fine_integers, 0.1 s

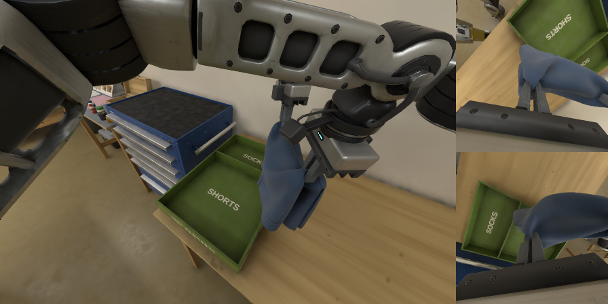R 531 -170 1130, -15 -1 -99, -99 -9 15, 4. L 336 -167 1129, 15 0 -99, 99 1 15, 8. Base. Head 0 40. Camera 125 0 1367, 76 0 -65, 0 -100 0
53076,-16951,112994,22350,-20466,-1515,379,33644,-16686,112916,21269,21544,1647,776,0,0,0,-2,7017

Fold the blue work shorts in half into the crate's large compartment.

53069,-16944,113041,22365,-20451,-1528,0,33620,-16679,112962,21277,21548,1649,629,0,0,3,2,7026
